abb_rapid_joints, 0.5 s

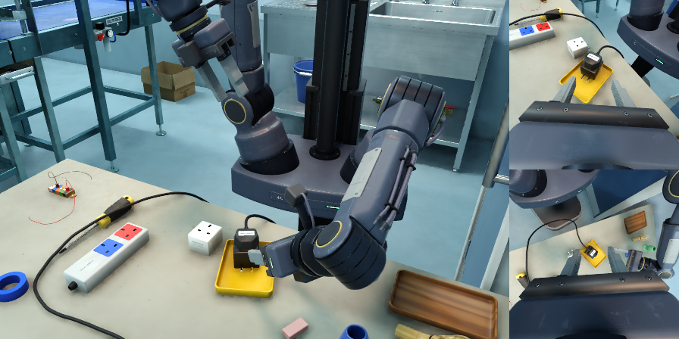R joints 108 -18 105 83 24 98 23, 384 -129 316, -10 45 -89, 40 83 38, 50. L joints -12 67 -10 42 34 106 56, 533 0 99, -58 -58 -58, -71 71 0, 67. Torso joints 418. Camera 1098 143 591, -83 -26 -50, -30 95 0
T_ROB_R: MoveAbsJ [107.6,-17.9,105.0,82.7,24.1,98.1,22.6], vmax, fine, tool0;
T_ROB_R: g_MoveTo 50.1;
T_ROB_L: MoveAbsJ [-11.8,67.1,-9.9,42.0,33.7,106.3,56.5], vmax, fine, tool0;
T_ROB_L: g_MoveTo 67.5;
Set_torso [417.8];

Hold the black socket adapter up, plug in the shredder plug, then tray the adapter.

T_ROB_L: MoveAbsJ [-10.8,67.1,-9.6,37.4,33.9,110.5,58.4], vmax, fine, tool0;
